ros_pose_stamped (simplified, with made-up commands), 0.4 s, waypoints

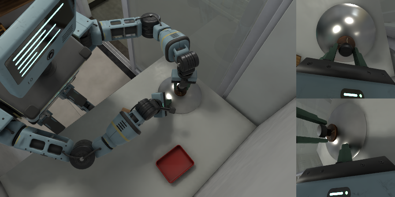R 549 254 37, 19 71 -67, 50 -66 -56, 0. L 571 338 70, 0 0 -100, 89 45 0, 48. Base. Camera 706 -201 976, -24 40 -89, 87 50 -1
right_pose: {position: {x: 0.5491, y: 0.2544, z: 0.0371}, orientation: {x: -0.892, y: -0.205, z: -0.191, w: 0.355}}
right_gripper: {position: 0.0000}
left_pose: {position: {x: 0.5714, y: 0.3382, z: 0.0702}, orientation: {x: -0.523, y: -0.853, z: 0.001, w: 0.001}}
left_gripper: {position: 0.0480}
base: {forward: 0.0000, left: 0.0000, turn_left: 0.000}

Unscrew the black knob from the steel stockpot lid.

right_pose: {position: {x: 0.5491, y: 0.2545, z: 0.0292}, orientation: {x: -0.895, y: -0.205, z: -0.186, w: 0.350}}
left_pose: {position: {x: 0.5727, y: 0.3387, z: 0.0695}, orientation: {x: -0.816, y: -0.577, z: 0.005, w: 0.001}}
left_gripper: {position: 0.0530}
base: {forward: -0.0001, left: 0.0003, turn_left: 0.000}
